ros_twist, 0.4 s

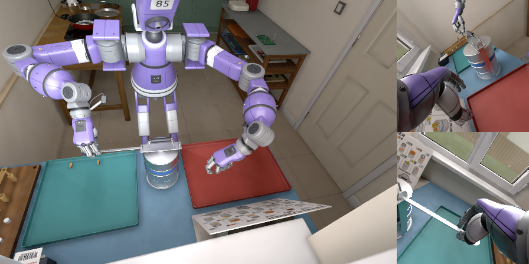R 458 -259 228, 5 8 -100, 100 -3 5, 5, tips 15 36 124, 24 56 125, 6 56 125, -10 42 56. L 592 194 206, 0 0 -100, -6 100 0, 54, tips 15 -12 124, 24 -81 125, 6 -81 126, -10 -40 66. Base. Camera 990 -51 879, -65 22 -73, 22 97 10

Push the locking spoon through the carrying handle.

right_twist: {linear: {x: 0.001, y: 0.020, z: 0.000}, angular: {x: 0.00, y: 0.00, z: 0.00}}
right_gripper: {position: 0.000}
right_thumb: {thumb_x: 0.000, thumb_y: 0.000, thumb_z: 0.000}
right_index: {index_x: 0.000, index_y: 0.000, index_z: 0.000}
right_middle: {middle_x: 0.000, middle_y: 0.000, middle_z: 0.000}
right_ring: {ring_x: 0.000, ring_y: 0.000, ring_z: 0.000}
left_twist: {linear: {x: 0.000, y: 0.000, z: 0.000}, angular: {x: 0.00, y: 0.00, z: 0.00}}
left_gripper: {position: 0.054}
left_thumb: {thumb_x: 0.000, thumb_y: 0.000, thumb_z: 0.000}
left_index: {index_x: 0.000, index_y: 0.000, index_z: 0.000}
left_middle: {middle_x: 0.000, middle_y: 0.000, middle_z: 0.000}
left_ring: {ring_x: 0.000, ring_y: 0.000, ring_z: 0.000}
cmd_vel: {linear: {x: 0.000, y: 0.000}, angular: {z: 0.000}}
